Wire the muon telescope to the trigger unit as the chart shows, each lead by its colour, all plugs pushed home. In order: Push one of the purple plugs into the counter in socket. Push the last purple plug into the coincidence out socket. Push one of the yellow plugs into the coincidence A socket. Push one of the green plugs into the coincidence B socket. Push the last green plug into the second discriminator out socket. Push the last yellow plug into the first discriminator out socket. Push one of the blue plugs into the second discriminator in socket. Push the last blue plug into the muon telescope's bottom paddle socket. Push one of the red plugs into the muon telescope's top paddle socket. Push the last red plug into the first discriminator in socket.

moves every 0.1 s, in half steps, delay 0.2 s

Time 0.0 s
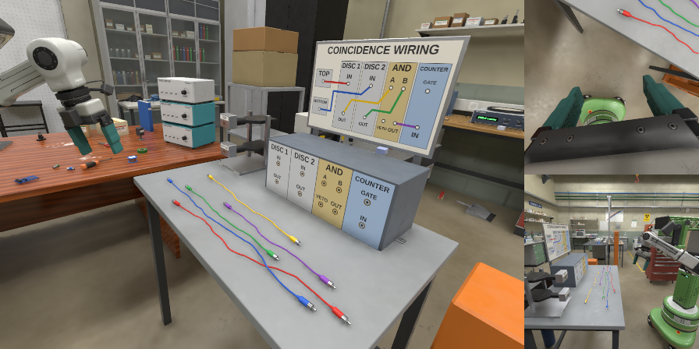C523 R394558420520597512595483475094e309537414

hold
R500494500
R500482500e500484500
R500466500e500466500
R500454500e500454500
R500446500e501448503
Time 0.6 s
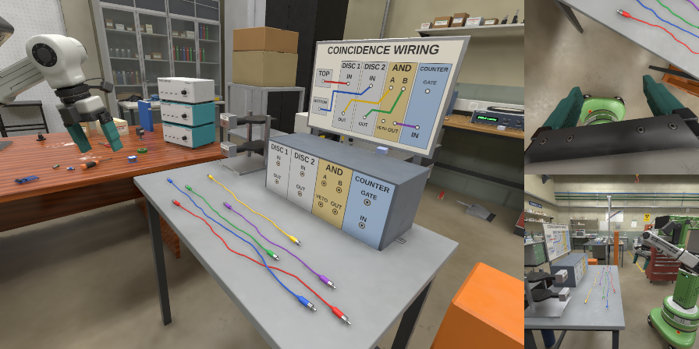C523 R394554420520597512595483475094e309533414

R500450500e501452503
R501464498e500466500
R501464498e500464500
R500462500e500462500
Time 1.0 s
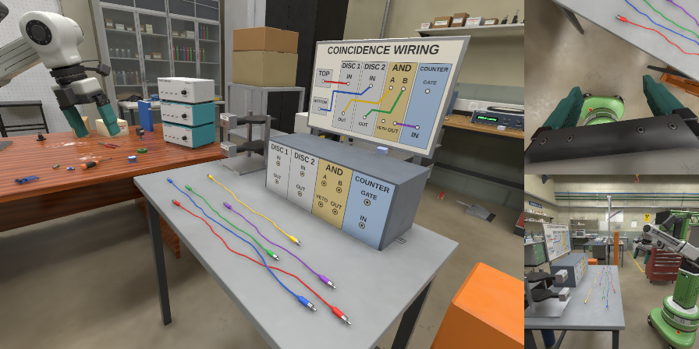C523 R394544420520597512595484475094e309524415

R500464500e500466500
R500466500e501466498
R501470498e497468497
hold
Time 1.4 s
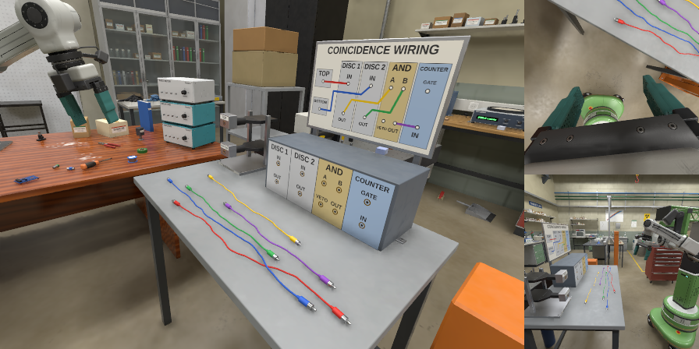C523 R395537420520597512595484475094e309516415

hold
hold
hold
hold
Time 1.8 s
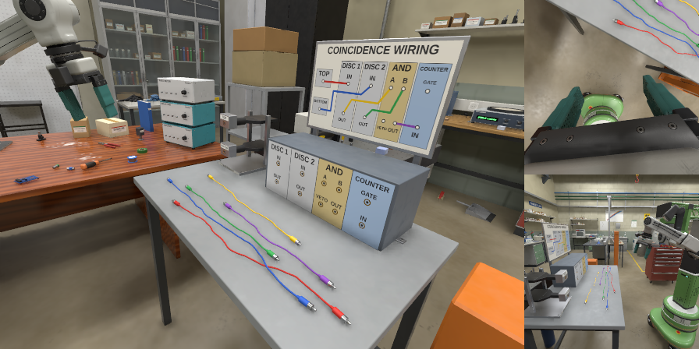C523 R395535420520597512595483475094e309514414

hold
R500498500e507516505
Re514528508
hold
hold
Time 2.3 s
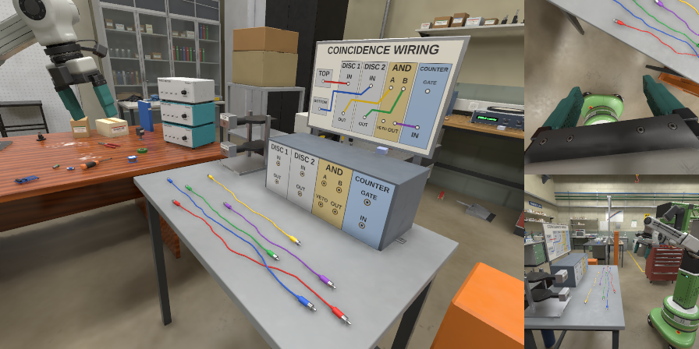C523 R394535420520597512595483475094e310517415

hold
B501499500
B505496500
B513489500
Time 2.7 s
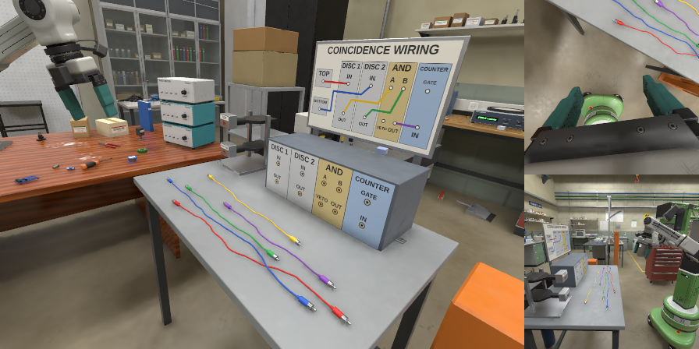C523 R395535420520597512595483475094e311518415

B522482500
B528476500
B532473500
B533472500
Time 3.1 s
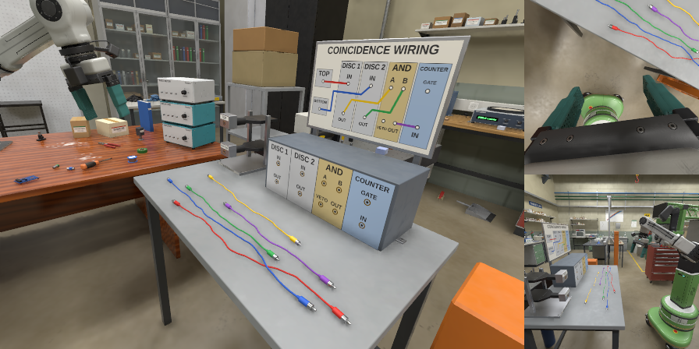C523 R405535423520597512595483475094e321518419

B532473500
B529476501
B524480501
B516487500
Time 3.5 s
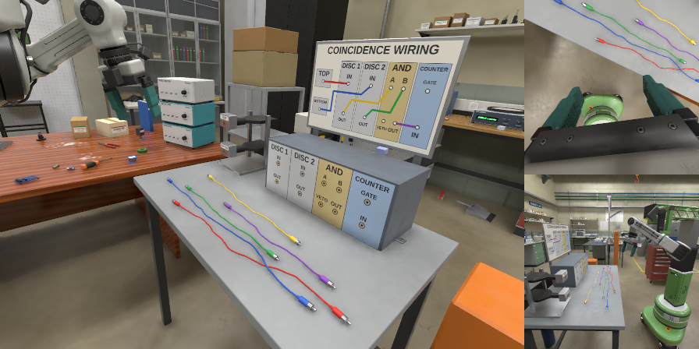C523 R423535429520597512595484475094e338518424

B507494499
hold
hold
hold
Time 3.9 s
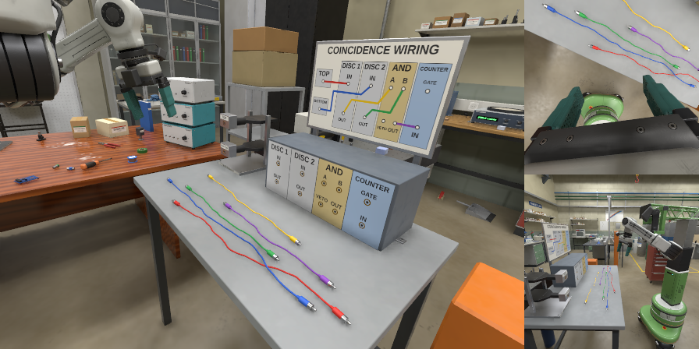C523 R428535430520597512595484475094e344517426

R523510488497496501492e513480514
R548524473492490503484e539476536
R571534461489484506500e569484558
R582540455487482505476e593494563
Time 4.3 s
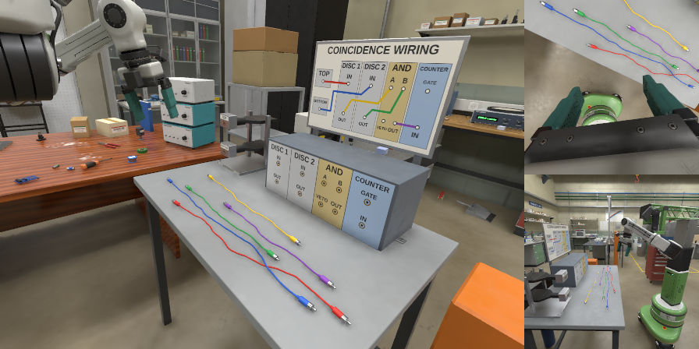C523 R432537428518598510596484479093e347515429

R588544451485480505500e601496560
R588544451483480504486e604494551
R588544451483478504500e603502544
R588544451483478504492e607516535
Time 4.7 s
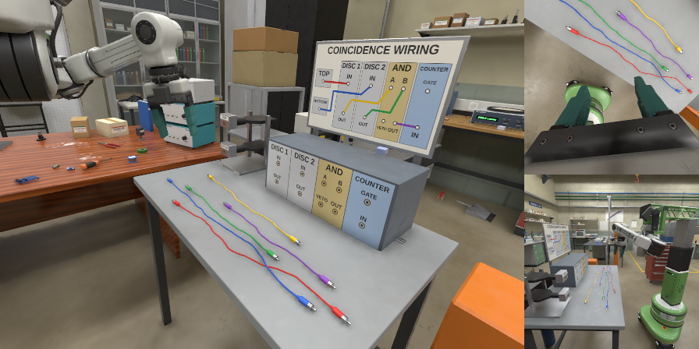C523 R450546418514599502599487494061e368513442

R588546451481478503500e605530525
R586548450481478503492
R586548452482478501500
R588550452483478499492
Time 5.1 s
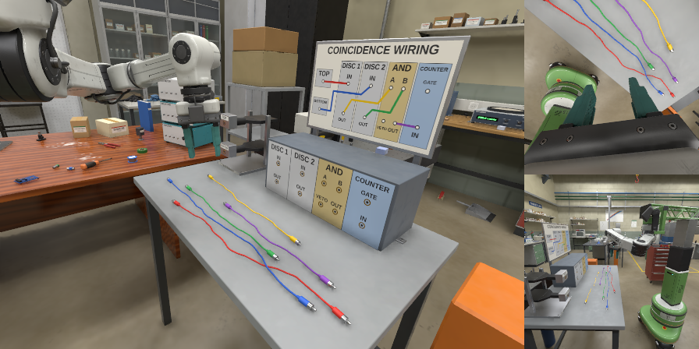C523 R469556408511599491599490512045e390518447

R588550452481478498500
R586552452481480498491e575546486
R585554453482480497500
R587554454482478497500
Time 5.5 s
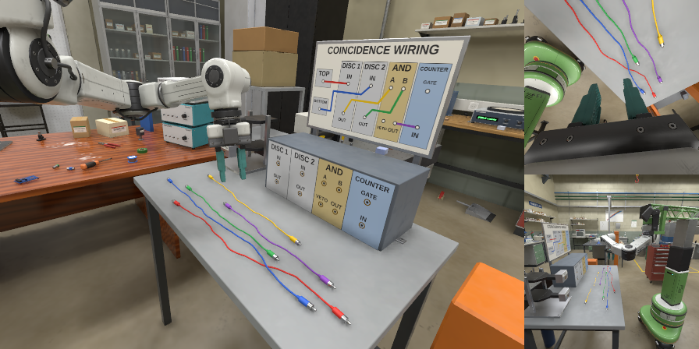C523 R487567397513597480596493528029e408529446

R587556454482478497500
R585556453483480495500
R584556455483480493500e549550466
R585558458483480493500e548548464
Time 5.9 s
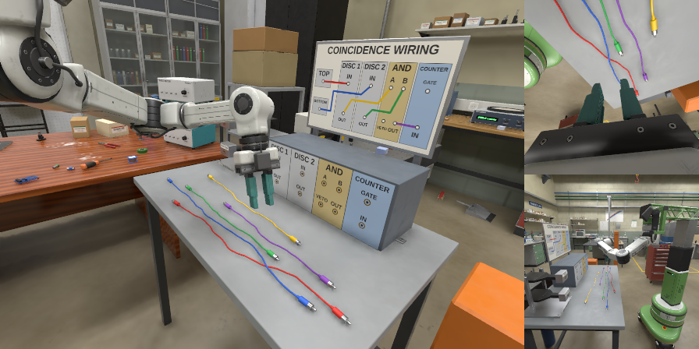C523 R505579387518593469590496543028e421540440

R585558458483480493500e547548461
R585558458483480493500e544548458
R585558458486482492500
R580556460488484493500
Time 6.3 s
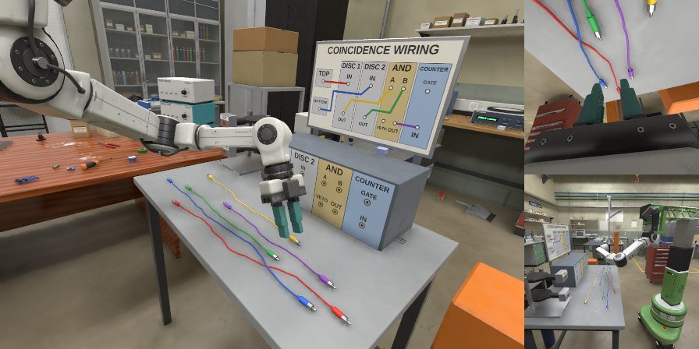C523 R523592378527588462583499556028e432550432

R565546469492488492500
R548534479496492494500
R528516490
R510504498
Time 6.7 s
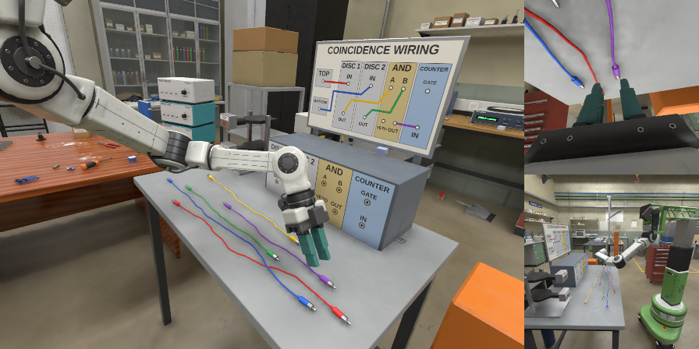C523 R537602371533585459578500563028e440557424

hold
hold
hold
hold
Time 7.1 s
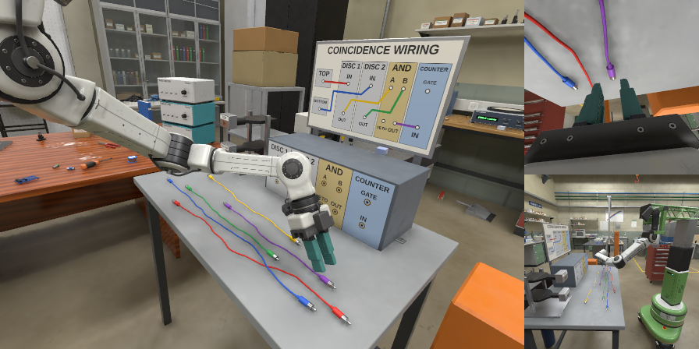C523 R538603371534584459577500563028e441557423

hold
R500498500
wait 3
R505518498498500499491
R509536495
R508542492
R505534493e507506490
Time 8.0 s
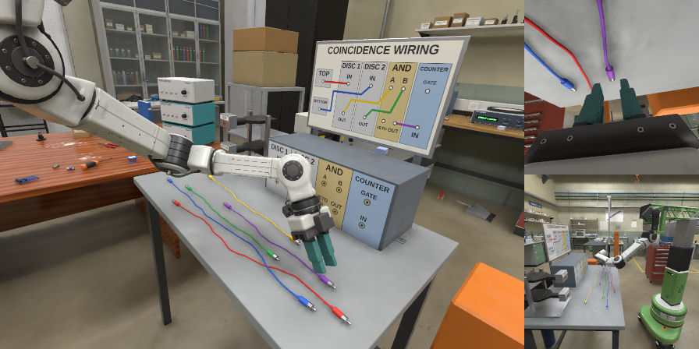C523 R539606370534584458577500563024e441559421

R503520497
hold
hold
R501500498
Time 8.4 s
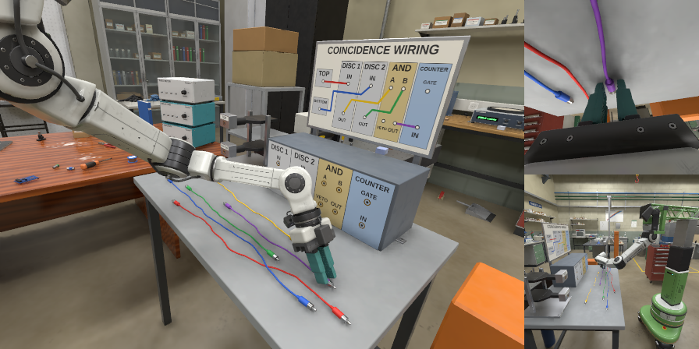C523 R540611370534584458577500563019e441560420

hold
hold
R500500500500500500480
hold
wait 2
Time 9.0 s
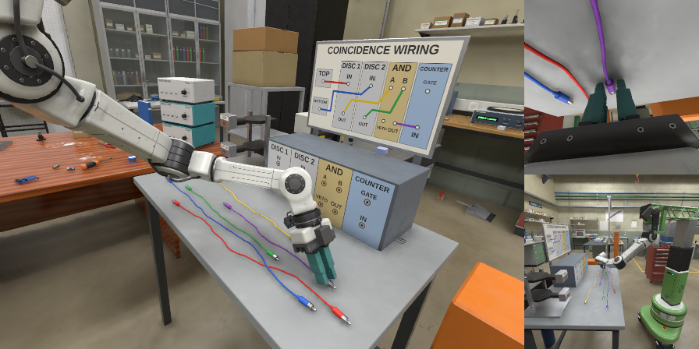C523 R540612369534584458577500563019e442560420

hold
hold
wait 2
R503480503500496500500
R507462509500488500500
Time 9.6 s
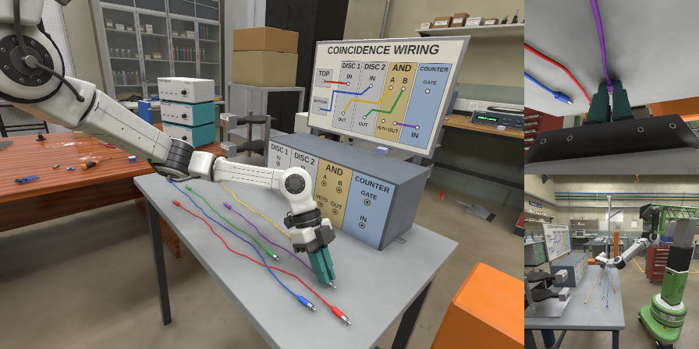C523 R540612369535584458577500563011e442560420

R510456513500476500500
R512464514500466500500
R515470517500460500500
R517472520500460500500
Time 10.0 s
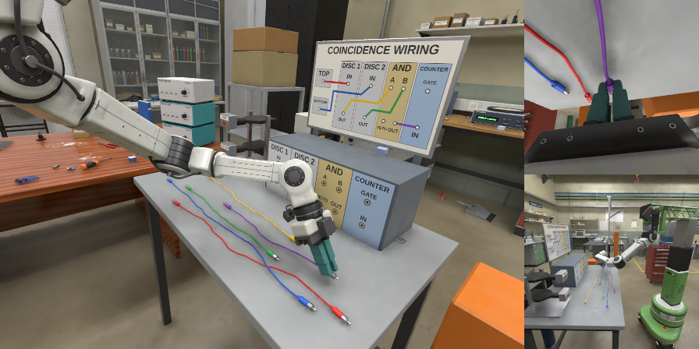C523 R542605371539584463569500572011e441558422

R518476523500460500500
R518478523500460500500e508490506
R520484526500460500500
R521486526502460501500
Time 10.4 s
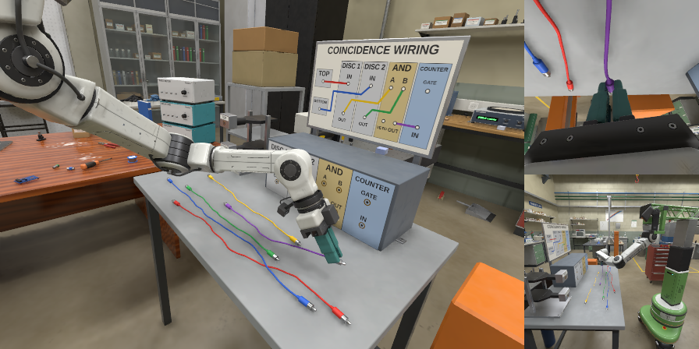C523 R545599376548584475545500589011e441556423

R520490526500460500500
R520492526500460500500
R520496530500460500500
R521498528500460500500
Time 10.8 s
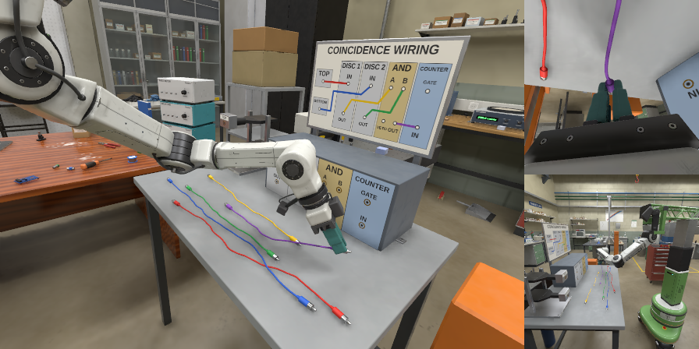C523 R550597381553584490517500598011e444556422

R521498528500460500500
R518498529502460501500
R520500530502460501500e527492488
R520500530500460500500e528490486
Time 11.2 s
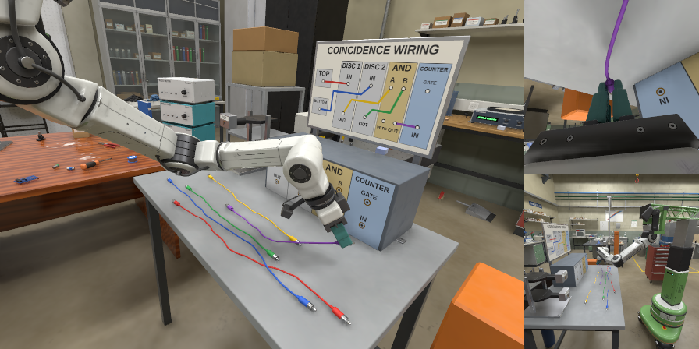C523 R554596387554584506488500599011e448556419

R520500530501460498500e529492484
R518504529500460500500
R519504528500460500500
R520504530500462500500
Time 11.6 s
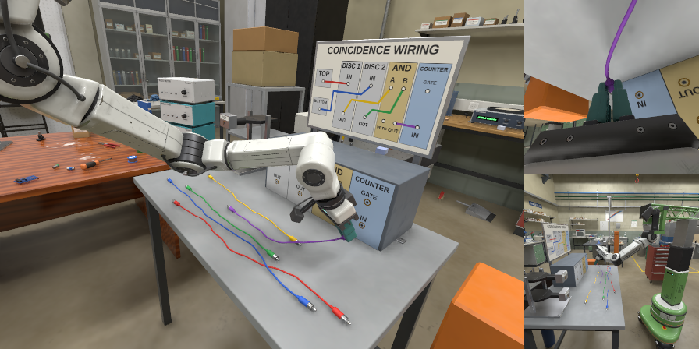C523 R559597395549584523456500590011e454555415

R519506528500470500500
R518508525500480500500
R511504515
hold
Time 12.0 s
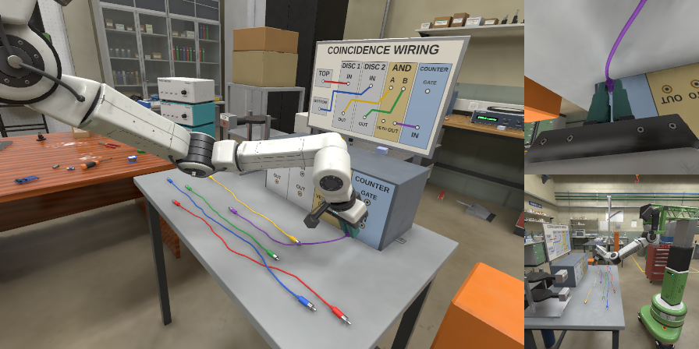C523 R562598400542584533439500579011e460553411

hold
hold
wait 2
R511506520502498501500
R523512538
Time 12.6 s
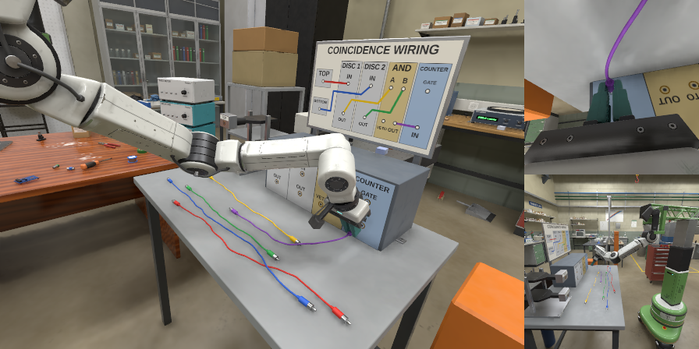C523 R563599401542584534437500578011e461553411

R526510537
R524504525
R522500516501500498500
R520500515502500496500
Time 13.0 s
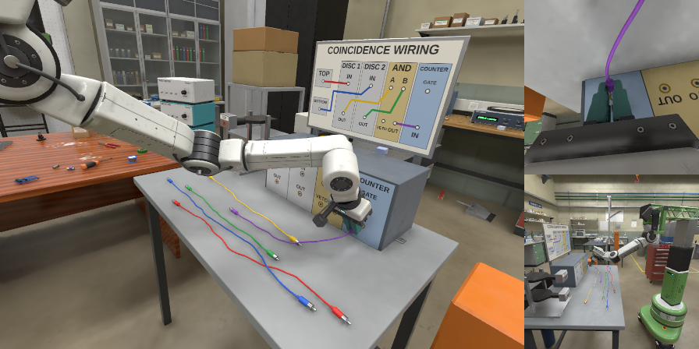C523 R568601408541584535436500577011e463551410

R518500514502500494500e508488501
R521500518e509488499
R519500517504502495500e507492499
hold
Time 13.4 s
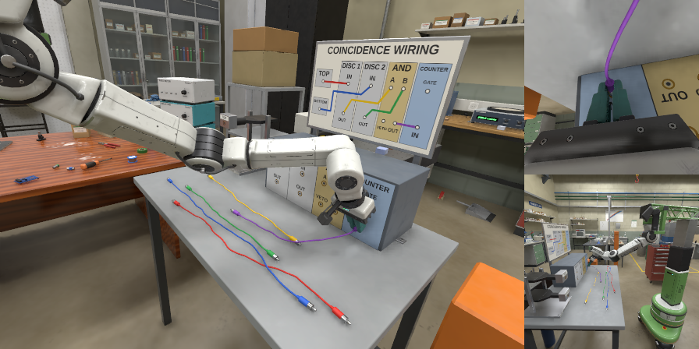C523 R571601410542584535436500577011e465549410

hold
R513500510502500494500
hold
R509500508502500496500
R507500505501500498500
R501500503499500497500
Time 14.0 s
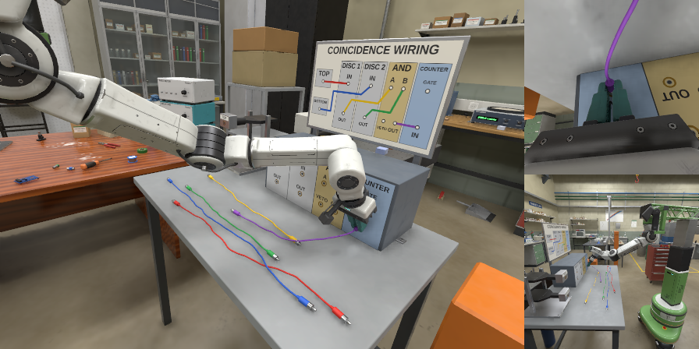C523 R571601410541584535436499577011e466548410

R498500499498500499500
hold
R499500497
hold
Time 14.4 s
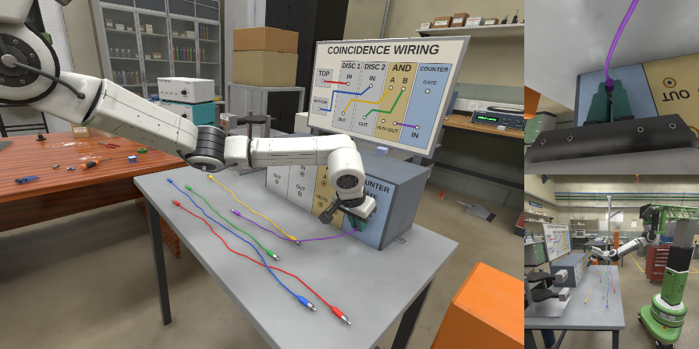C523 R571601410542584534436500577011e465548410

hold
hold
R498500499500500500510
R498500499500500500509
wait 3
R498498499
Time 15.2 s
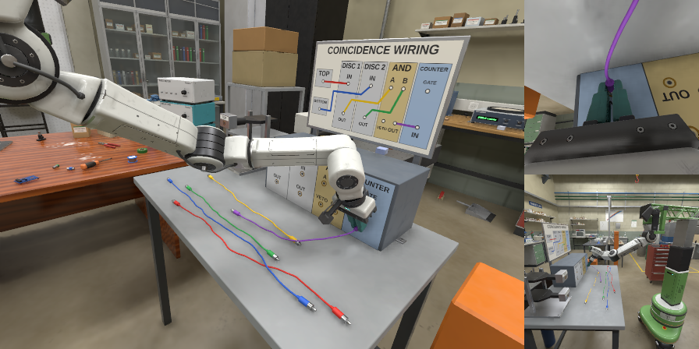C523 R571601410542584535436500577019e465549410

hold
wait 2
R481482488
R462466477500498500500
R443462480500488500500
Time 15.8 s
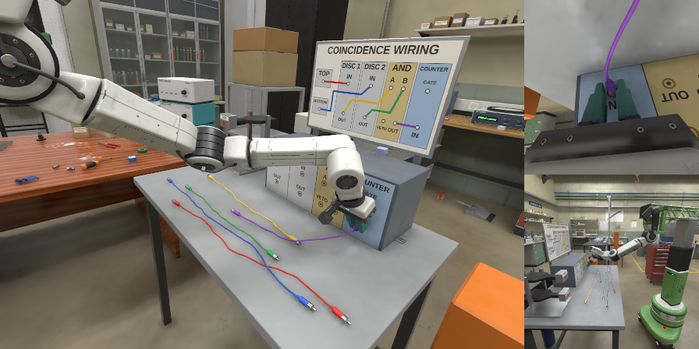C523 R570600410542584535436500577020e464549411

R432468491499474502503
R427478504499466502500
R429486513500462500500e475512513
R432494523500460500500
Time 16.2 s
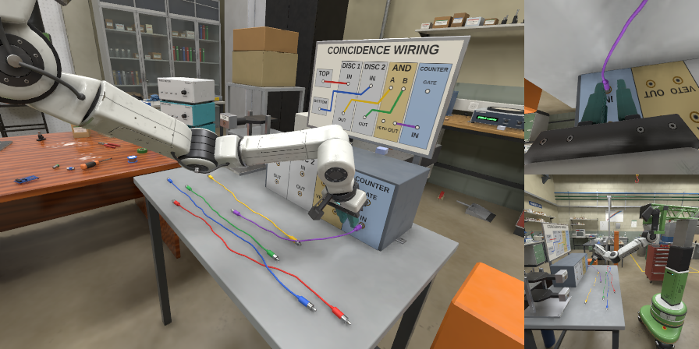C523 R558593407537584539428500569020e458553414

R434500528499460502504
R437504530499462502500
R439506531502462501500
R439506531502462501500
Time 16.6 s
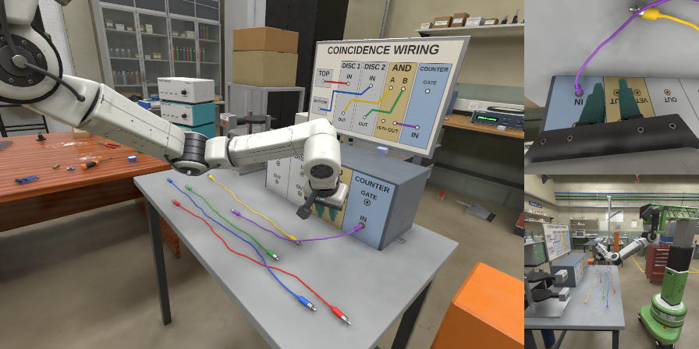C523 R544592411525585547411500546024e452556416

R440506529499462502500e480512507
R442506530499462502500e480510507
R443506528500462500503e479510504
R443504526500462500500e482490521
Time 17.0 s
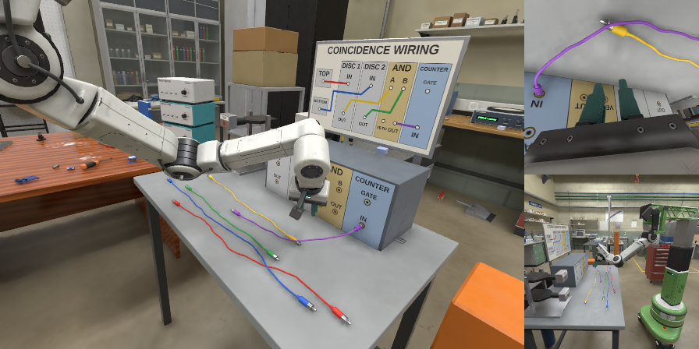C523 R531594418511585552402500521024e447559417

R442504525500462500500e489456547
R440506529500462500500e488436558
R440506529499462502500e487438551
R441506527499462502500e486448542
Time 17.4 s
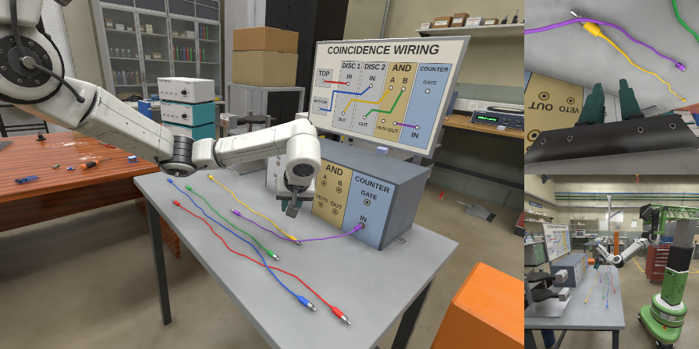C523 R517595424495584553401501490027e443553425

R441506527499462502500e483460534
R441508527500462500500e477468529
R439508526498462499500e474474526
R439510526498462499500e471482522
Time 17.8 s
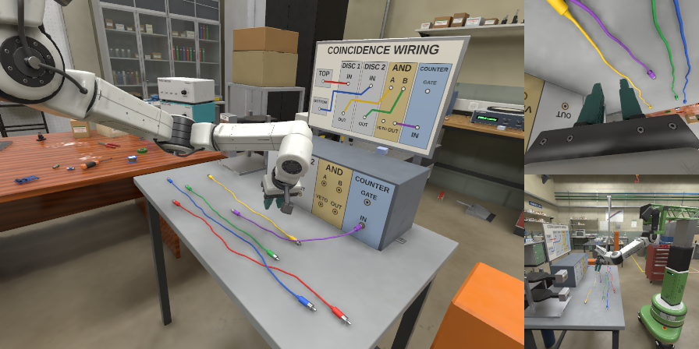C523 R506596429482584550406500466027e440543433

R439512526499462502500e468488519
R437516525499462502500e465494516
R439518526500464500500e459498515
R447518523500474500500e463494515
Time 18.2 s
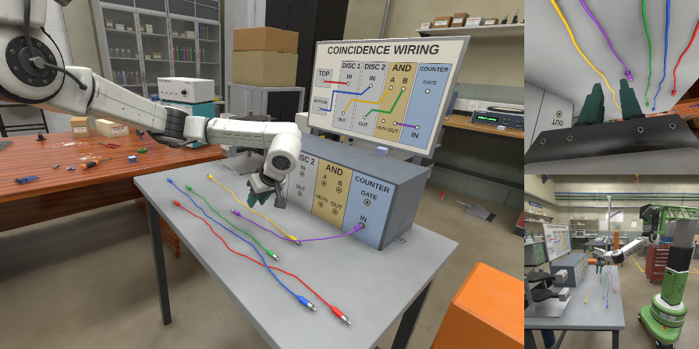C523 R493599435469585543419500441027e433541437

R460516518500484500500e472486514
R478508510e485488509
Re494496504
hold
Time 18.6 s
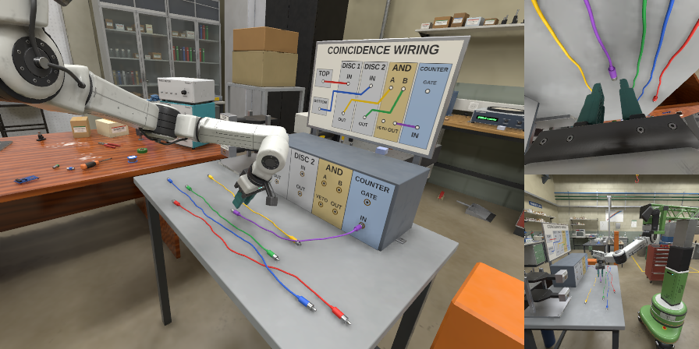C523 R483603439462585537430500428027e427539439

hold
R494518504e499494502
R489536506e498492504
R491542507e497500501
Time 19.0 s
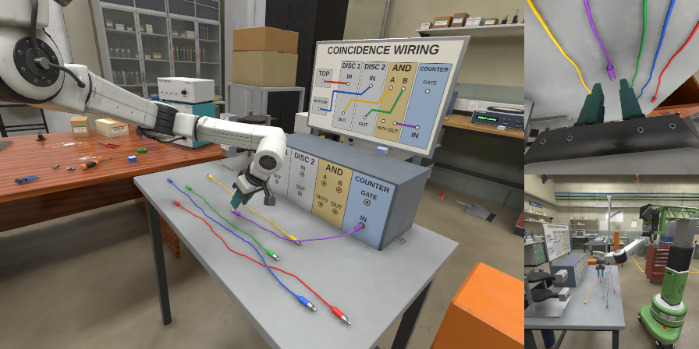C523 R483603439462585537430500428027e426538440

R494536504e497510497
R497522503
R497508501
hold
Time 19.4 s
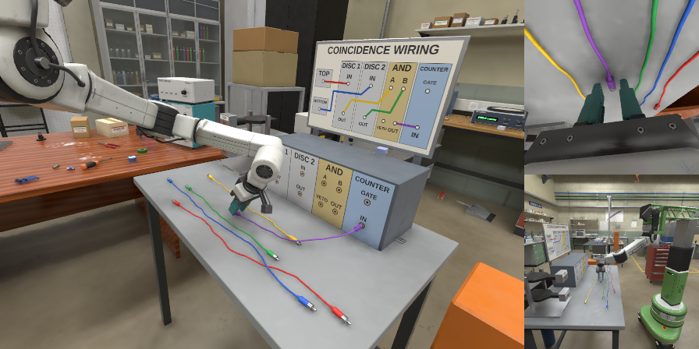C523 R481611441462585537430500428027e426539439

R500500500500500500473
hold
hold
hold
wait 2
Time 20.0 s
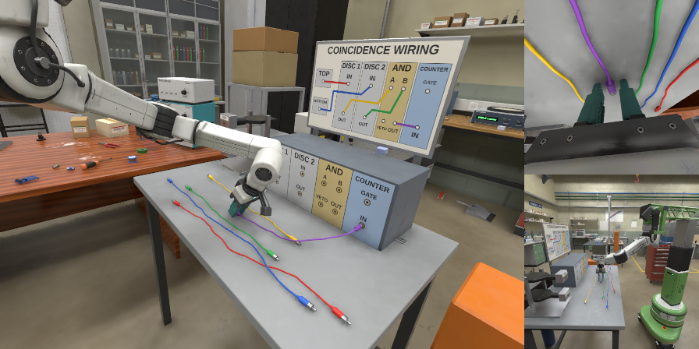C523 R481612441462585537430500428022e426539439

hold
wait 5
R499500497
hold
hold
